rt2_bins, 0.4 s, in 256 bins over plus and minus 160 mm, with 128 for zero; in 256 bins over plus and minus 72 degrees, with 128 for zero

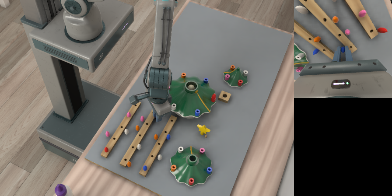R 491 -201 37, 0 0 -100, -79 61 0, 13. Base. Camera 786 -859 1155, -27 52 -81, 89 46 0

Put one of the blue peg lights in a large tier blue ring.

0 129 132 146 128 128 130 234 128 128 128
